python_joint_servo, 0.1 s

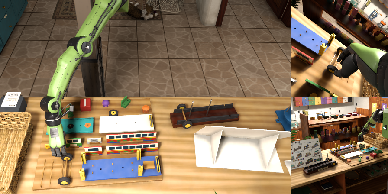R joints -60 56 17 35 133, -149 -765 109, 5 11 -99, 11 -99 -10, 29, tips 15 25 125, 21 69 125, 4 69 125, -12 70 122. Torso joints 866. Base. Camera 155 -1470 1172, 5 70 -72, 100 -3 4
arm.servo_j([-1.046, 0.982, 0.303, 0.613, 2.317])
arm.gripper.move(0.029)
arm.move_thumb(0.015, 0.025, 0.125)
arm.move_index(0.021, 0.069, 0.125)
arm.move_middle(0.004, 0.069, 0.125)
arm.move_ring(-0.012, 0.070, 0.122)
torso.move(0.866)
base.move(0.000, 0.000, 0.000)

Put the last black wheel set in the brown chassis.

arm.servo_j([-0.993, 0.955, 0.354, 0.454, 2.265])
